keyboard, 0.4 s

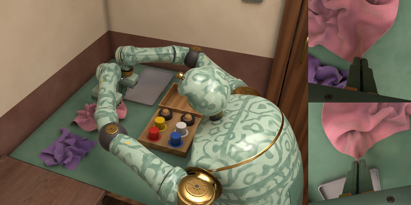R -163 866 1238, -18 98 12, -90 -21 38, 2. L -220 867 1095, -18 98 7, 90 19 -39, 2. Base. Camera 955, -2 59 80, 100 3 0

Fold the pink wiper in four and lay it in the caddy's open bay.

R> r71 w15 i13 e4 j8 x2 L> a13 r71 s13 i5 j11 x2
